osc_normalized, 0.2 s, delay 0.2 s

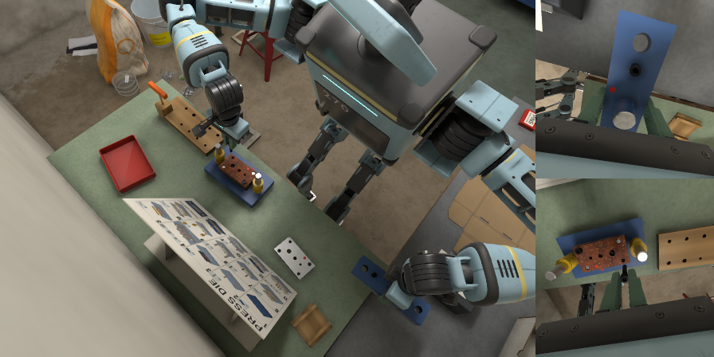R 389 -193 141, -1 0 -100, 13 -99 0, 12. L 360 387 85, 1 0 -100, 99 11 1, 56. Base. Camera 690 226 938, -34 -29 -89, -72 70 4

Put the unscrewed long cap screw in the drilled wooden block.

[0.039, -0.176, 0.045, -0.002, -0.004, -0.628, 0.85, 0.000, 0.000, 0.000, 0.000, 0.000, 0.000, 0.17, 0.000, 0.000, 0.000]
